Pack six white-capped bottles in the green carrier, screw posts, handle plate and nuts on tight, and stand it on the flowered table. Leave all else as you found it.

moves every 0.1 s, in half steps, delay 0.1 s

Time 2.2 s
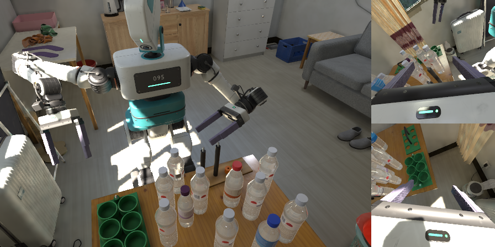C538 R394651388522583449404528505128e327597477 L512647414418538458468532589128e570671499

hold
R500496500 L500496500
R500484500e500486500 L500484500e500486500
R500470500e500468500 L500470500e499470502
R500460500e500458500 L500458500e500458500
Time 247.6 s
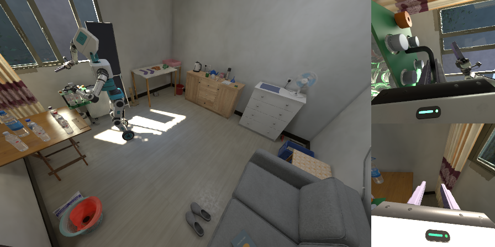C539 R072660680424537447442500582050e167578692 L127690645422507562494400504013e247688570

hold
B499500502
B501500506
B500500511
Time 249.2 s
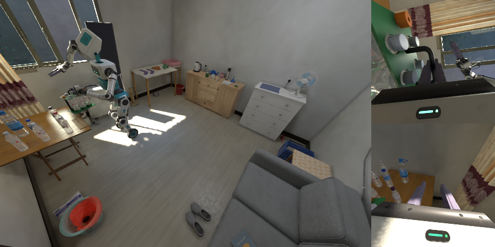C539 R087660630446538425419500559050e173577672 L151690614406507533493400502013e292688585

B500500565
L502470496 B500500568
B500500571
R502496503500498500500 L502470496 B500500573
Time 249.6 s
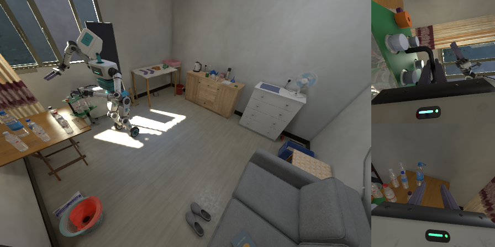C539 R103660600462538416409500541050e179577658 L168690598401507513493400500013e313688598

B500500575
B500500578
R503496505 B500500580
B500500581
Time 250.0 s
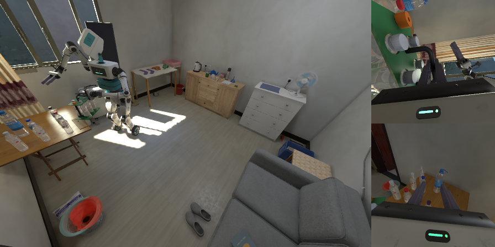C539 R128660570484538409402500518050e188577645 L192690583401507490493400499013e333688618

R503496505 B500500582
B500500584
B500500585
B500500585
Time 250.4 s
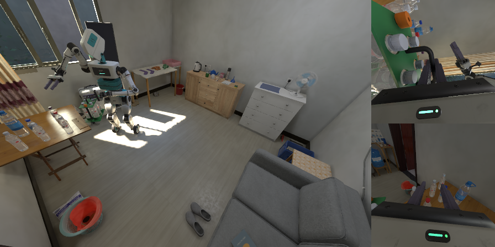C539 R158660549504538408400500496050e198577636 L217690575406507468494400497013e345688637

B500500585
B500500585
B500500585
B500500585
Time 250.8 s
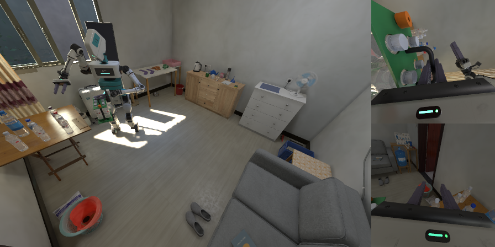C539 R198660532528538412405500470050e214577627 L248690574417507444494400496013e355688667

B500500584
B500500583
B500500582
B500500580
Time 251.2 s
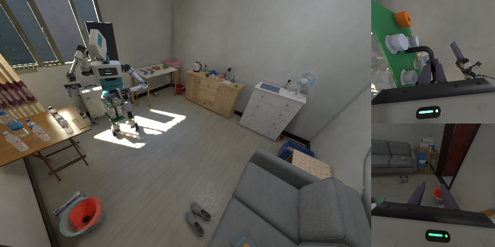C539 R240660527550538422416500446050e231577622 L278690580434507425496400494013e358688697

B500500578
B500500576
B500500574
B500500572
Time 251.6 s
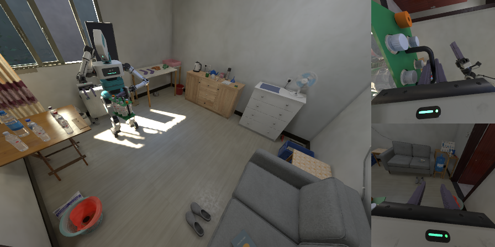C539 R280660532567538436431500427050e248577622 L304690592454507411497400494013e353688725

B500500569
R495496503 B500500566
B500500563
B500500559
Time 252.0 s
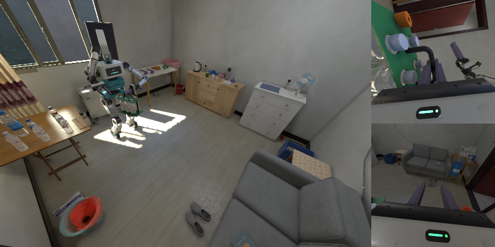C539 R313660544579538452448500414050e262577626 L323690608474507404499400493013e343688749

B500500556
B500500552
B500500548
B500500544
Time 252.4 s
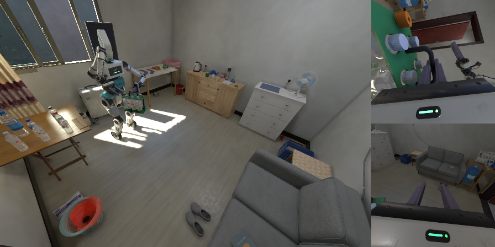C539 R339660561587538468466500406050e275577632 L338690626493507400500400493013e328688769

L502470499 B500500540
R494496501 B500500536
L501470502496500498500 B500500531
B500500527
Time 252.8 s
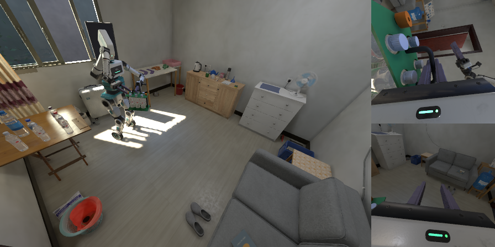C539 R353660572590538478476500403050e281577635 L344690637504507400501400493013e321688776

R496496500 L503470501 B500500522
B500500517
R495498499 L502470499 B500500513
B500500508
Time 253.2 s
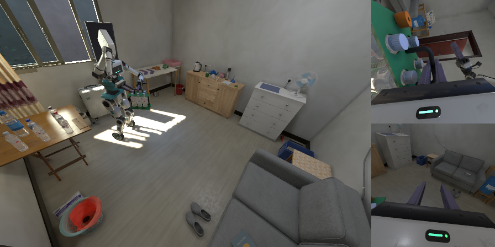C539 R361660580591538484483500401050e284577638 L348690644511507401501400493013e315688782

L501470502
R496496500499502498500
hold
R495496503500500500500
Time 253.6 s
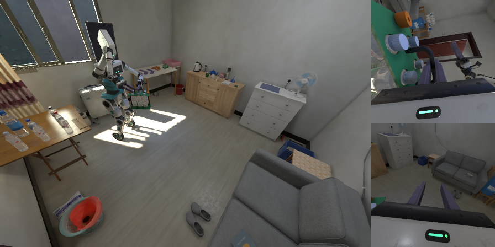C539 R362660581591537485483500401050e285578639 L348690645512507401501400493013e313688783

hold
R497496502
hold
hold
hold
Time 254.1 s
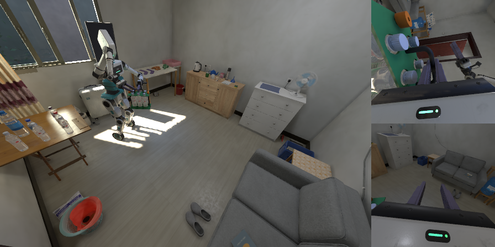C539 R362660582591538485484500401050e285577639 L348690645512507401501400493013e313688783

L497486502500500500500e505492501
Le516476507
Le527460509
Le530456510
Le526460508
